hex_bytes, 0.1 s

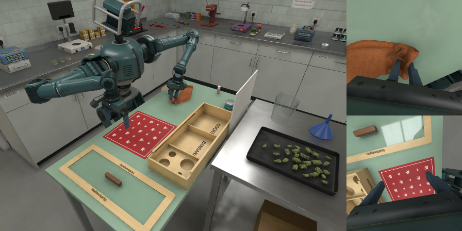R -258 590 757, 0 100 0, -83 0 56, 110. L 1 738 1207, -22 97 -7, -90 -23 -37, 22. Base. Camera 763, 0 59 81, 100 0 0

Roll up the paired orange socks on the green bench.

8008008008008008000018047F07E77708177F5E38800800800
